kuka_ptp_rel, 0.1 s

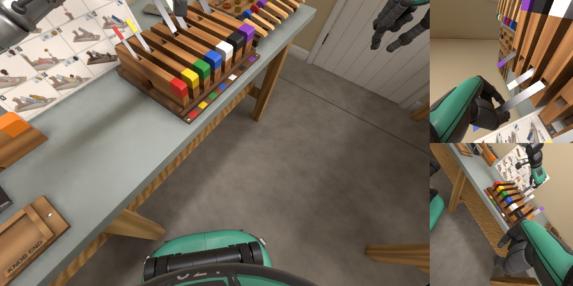R joints 66 81 -35 90 117 -90 -59, 472 -403 970, 0 -1 -100, 34 94 0, 6, tips 15 32 124, 16 62 125, 7 44 74, -10 40 66, -21 39 59. L joints 90 18 -67 79 28 -71 -6, 724 58 968, 52 51 -68, -70 72 0, 4, tips 16 -33 125, 15 -62 125, 7 -44 67, -10 -41 60, -22 -40 55. Torso joints 172. Base. Camera 167 -11 1196, 48 -9 -87, -14 -99 3

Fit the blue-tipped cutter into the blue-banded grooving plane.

R: GRIP(5.9)
L: PTP_REL {A1 -0.34, A2 -0.09, A3 -0.13, A4 -0.60, A5 -0.27, A6 0.71, A7 -0.03}
L: GRIP(0.0)
